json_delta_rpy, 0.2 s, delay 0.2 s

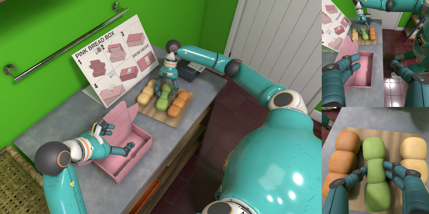R 589 -185 45, -16 46 -87, 94 33 1, 34, tips 0 -25 144, 12 26 146, -12 27 146. L 466 221 306, 1 -74 -67, -100 -1 -1, 70, tips 0 44 145, 12 -43 147, -12 -43 147. Base. Camera 155 425 916, 37 -49 -79, -80 -60 0

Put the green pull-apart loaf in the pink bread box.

{"right": {"position": {"x": 0.0, "y": 0.0, "z": 13.3}, "grip": 0.15, "thumb": {"thumb_x": 0.0, "thumb_y": -2.9, "thumb_z": 1.6}, "index": {"index_x": 0.0, "index_y": 2.0, "index_z": 0.8}, "middle": {"middle_x": 0.0, "middle_y": 1.0, "middle_z": 0.9}}, "left": {"grip": 0.56}}
